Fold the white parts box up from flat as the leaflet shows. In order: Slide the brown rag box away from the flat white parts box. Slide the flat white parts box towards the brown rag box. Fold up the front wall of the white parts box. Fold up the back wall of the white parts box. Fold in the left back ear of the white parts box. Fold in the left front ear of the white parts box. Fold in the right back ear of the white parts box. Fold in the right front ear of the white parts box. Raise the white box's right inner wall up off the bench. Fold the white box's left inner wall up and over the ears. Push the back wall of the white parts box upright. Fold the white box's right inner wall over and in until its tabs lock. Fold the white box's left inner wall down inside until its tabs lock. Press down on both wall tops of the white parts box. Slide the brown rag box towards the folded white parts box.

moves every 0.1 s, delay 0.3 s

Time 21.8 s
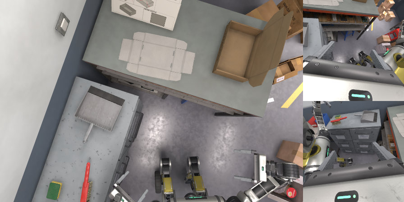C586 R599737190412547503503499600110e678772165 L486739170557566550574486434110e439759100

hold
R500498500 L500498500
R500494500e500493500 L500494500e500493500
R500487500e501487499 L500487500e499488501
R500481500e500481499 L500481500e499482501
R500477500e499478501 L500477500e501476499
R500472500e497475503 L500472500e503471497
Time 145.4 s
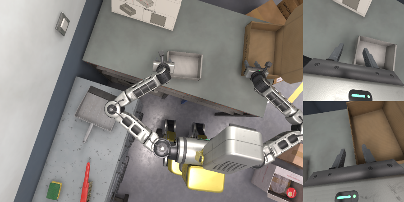C586 R651788326510566574599499488050e691744229 L520775326506580559599500490060e457745256

R500501500
R500508500
R500515500501500500494e500502500
R500520500
R500521500500500500479
R500520500
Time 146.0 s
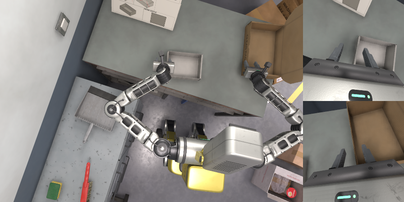C586 R651789326510566574599499488050e691745229 L520775326506580559599500490060e457745256

R499515500
R500508500
R500503500
hold
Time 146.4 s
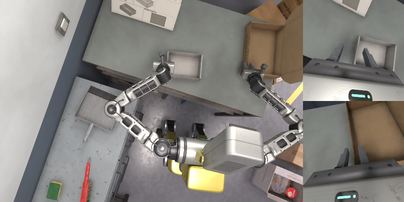C586 R651798326510566575599499488029e690747230 L520775326506580559599500490060e457744256

R500500500500500500471
hold
hold
hold
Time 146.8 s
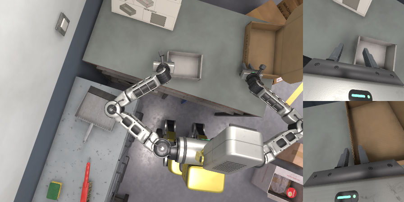C586 R651800326510566575599499488029e690748230 L520775326506580559599500490060e457744256

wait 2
R499500500
R490500501500502500500
R478500502500503500500
R468500503500503500500
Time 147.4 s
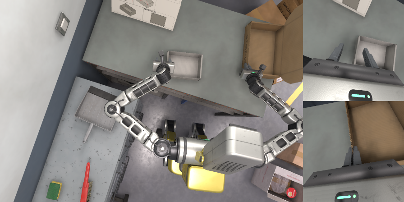C586 R651800326509566575599499488003e690748230 L520775326506580559599500490060e457744256

R463500504500503500500e481503527
R461500504500504500500e476504530
R461500504500505500500e475503529
R461500504500504500500
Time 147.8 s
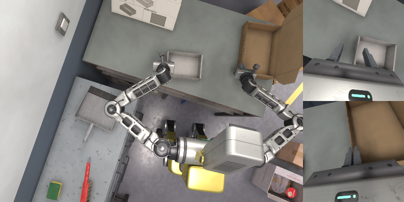C586 R640800327513566574599499483003e686750236 L520775326506580559599500490060e457744256

R461500504500504500500
R461500504500504500500
R463500504500504500500
R468500503500503500500
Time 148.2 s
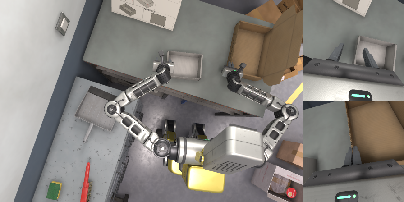C586 R623800328519566573597499476003e675751249 L520775326506580559599500490060e457744256

R474500503500503500500
R485500502
hold
R500500500
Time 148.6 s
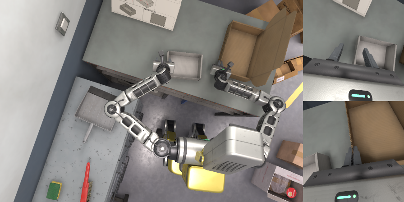C586 R608800330524566571595499469003e661754259 L520775326506580559599500490060e457744256

hold
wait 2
R500500500501500500517
hold
hold
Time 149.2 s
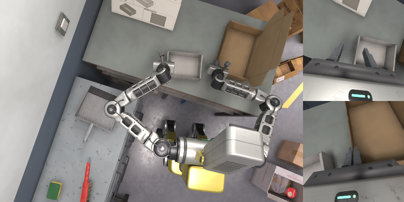C586 R606800330524566571595499468003e657754261 L520775326506580559599500490060e457744256

hold
R500500500500500500525
hold
hold
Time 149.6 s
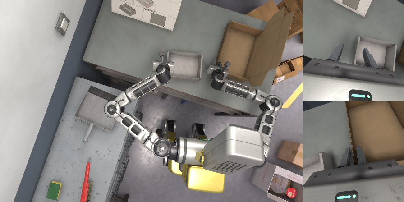C586 R606800330524566571595499468020e657754261 L520775326506580559599500490060e457744256

hold
R500495500
R500487500
R500478500500500500505
R500473500e501483502
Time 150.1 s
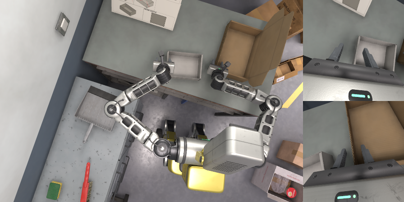C586 R606800330524566571595499468045e657754261 L520775326506580559599500490060e457744256

R500469499
R501464498
R503465490500500500504
R506471475
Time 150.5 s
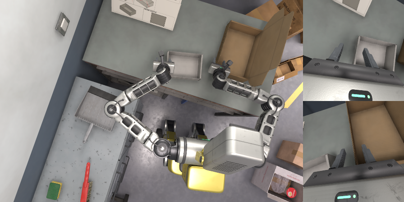C586 R606792330524566571595499468050e658750261 L520775326506580559599500490060e457744256

R508480464500500500504
R510487459
R509491462
R507494471
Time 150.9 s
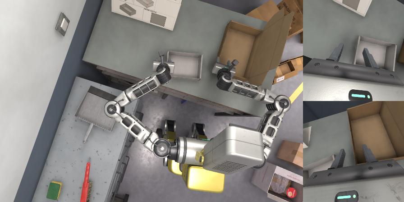C586 R607777325524566572595499469054e661743260 L520775326506580559599500490060e457744256

R504497482
R502500492
R501501498499500500503
hold
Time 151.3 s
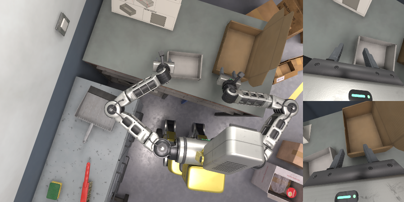C586 R611772309524565572595500469058e668741255 L520775326506580559599500490060e457744256

R500500501
hold
hold
hold
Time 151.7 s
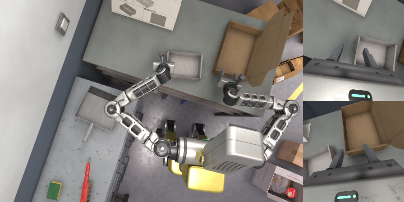C586 R611772307524566571595499469061e669741255 L520775326506580559599500490060e457744256

hold
hold
hold
hold
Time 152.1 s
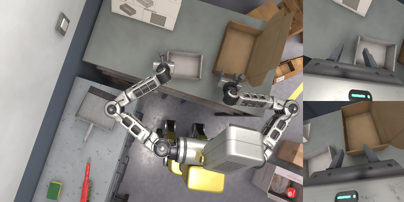C586 R611772307524566571595499469061e669741255 L520775326506580559599500490060e457744256

hold
hold
hold
hold
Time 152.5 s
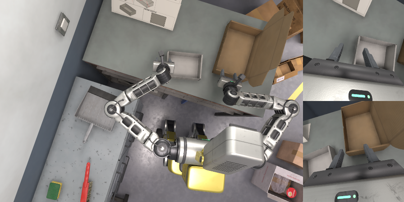C586 R611772307524566571595499469061e669741255 L520775326506580559599500490060e457744256

done
